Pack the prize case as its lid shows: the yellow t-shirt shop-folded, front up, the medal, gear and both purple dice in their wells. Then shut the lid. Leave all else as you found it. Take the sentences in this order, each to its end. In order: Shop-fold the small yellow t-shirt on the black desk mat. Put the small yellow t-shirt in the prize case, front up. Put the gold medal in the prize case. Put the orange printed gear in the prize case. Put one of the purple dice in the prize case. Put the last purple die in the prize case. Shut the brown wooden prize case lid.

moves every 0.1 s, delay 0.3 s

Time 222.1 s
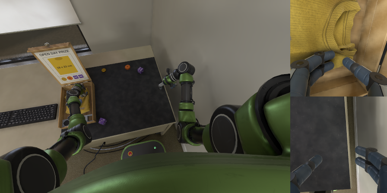C564 R541695362497599514598500519062t500460645i512539647m488539647e553654272 L377726374493593536482463591014t500516645i512485646m488485646e423646269 E488564

L506500503i500499501
L505500503
hold
Lm500500501
Li500499500
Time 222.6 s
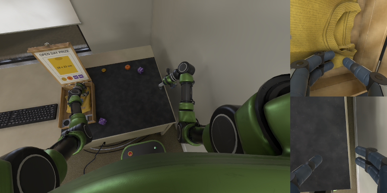C564 R541695362497599514598500519062t500460645i512539647m488539647e553654272 L379726376493593536482463591014t500516645i512484647m488484647e424646270 E488564

Li500499500m500501500
Li500499500
Li500499500
L501499499m500499500
Li500499501
Lm500499500
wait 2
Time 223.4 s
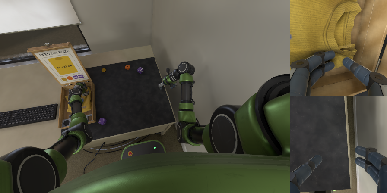C564 R541695362497599514598500519062t500460645i512539647m488539647e553654272 L379726376493593536482463591013t500516645i512485646m488485647e424646270 E488564

hold
Lm500499500
Li500499500
hold
hold
hold
hold
hold
hold
hold
hold
Lm500499501
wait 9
Li500498500
hold
hold
hold
Lm500499500
Li500499501
hold
hold
hold
hold
hold
hold
L501498499
L501496499
L501494499
L501492499
L500489499501500500500m500499500
L500487499i500501500
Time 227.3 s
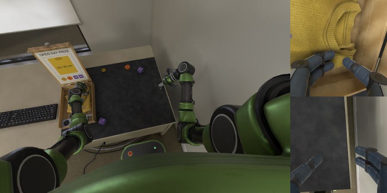C564 R541695362497599514598500519062t500460645i512539647m488539647e553654272 L380726376493593537482463591014t500516645i512485647m488485647e424646269 E488564

L500485499i500501500m500501500
L500484498m500501500
L501483497500501500500
L500482497
L496481496
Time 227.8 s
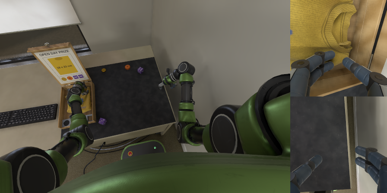C564 R541695361497599514598500519062t500460645i512539647m488539647e553654272 L380721376493593537482462591014t500516645i512485647m488485647e425647267 E488564

L491481494499500502500
L484481491
L478481489499500503500
L473482487499500503500
L469483487499500503500
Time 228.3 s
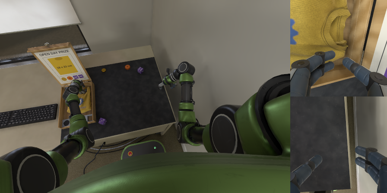C564 R541695362497599514598500519062t500460645i512539647m488539647e553654272 L378715375492593537483462591013t500516645i512485647m488485647e426648265 E488564

L467486486498500503500
L467488487
L469492488498500503500
L472495488499500503500
L474497489499500504500
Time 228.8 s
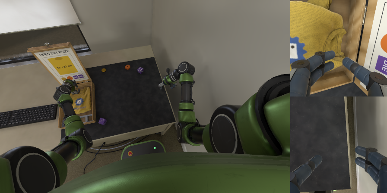C564 R541695362497599514598500519062t500460645i512539647m488539647e553654272 L366709370489593535485463592013t500516645i512485647m488485647e423648264 E488564

L475499489499500504500
L476500490499499504500
L476500491498499504500
L477500491498500504500
L478500492498500504500
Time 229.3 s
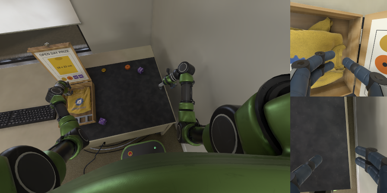C564 R541695362497599514598500519062t500460645i512539647m488539647e553654272 L357708367485593534486464592013t500516645i512485647m488485647e420647264 E488564

L481501492
L483501493499500503500
L486501494
L488501495499500502500
L490501496500500502500
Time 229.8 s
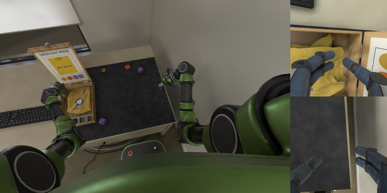C564 R541695362497599514598500519062t500460645i512539647m488539647e553654272 L347709364480593532487466593013t500516645i512485647m488485647e416646265 E488564

L493500497
L496500498500500501500
hold
hold
hold
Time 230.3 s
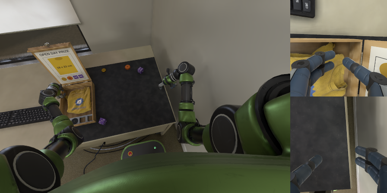C564 R541695362497599514598500519062t500460645i512539647m488539647e553654272 L343709363478592532488465593013t500516645i512485647m488485647e414645266 E488564

hold
Lt500497503i500501502m500501502
Lt500474500i500497506m500503504
Lt500455491i500505507m500505507
Lt500449482i500506506m500506507
Lt500466485
Lt500478487m500508500
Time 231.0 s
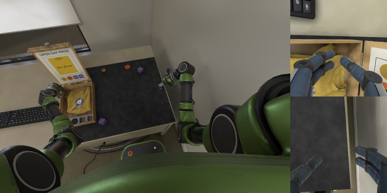C564 R541695362497599514598500519062t500460645i512539647m488539647e553654272 L343709363478592531488466593003t500504648i512483651m488486650e414645266 E488564

Lt500481487i500504500m500506499
Lt500489491i500511496m500510496
Lt500497495i500516485m500514485
Lt500513500i500516466m500514466
Lt500518501i500508456m500511457
